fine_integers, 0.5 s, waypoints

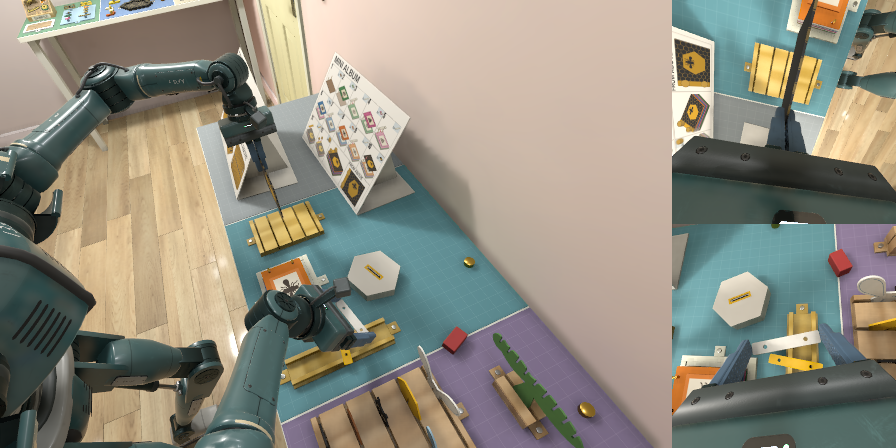R 548 -135 79, 64 12 -76, 19 -98 0, 94. L 505 251 184, 3 -18 -98, -100 1 -4, 2. Base. Camera 434 -433 711, 22 62 -75, 91 -40 -7
54793,-13476,7857,-28789,-2807,-10568,9366,50454,25081,18445,21291,-21558,2321,167,0,0,0

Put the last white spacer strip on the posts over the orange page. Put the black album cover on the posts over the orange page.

52518,-8125,7995,-26690,-7954,-9774,9171,47514,23919,21033,21490,-17639,575,21,-4,-3,-1
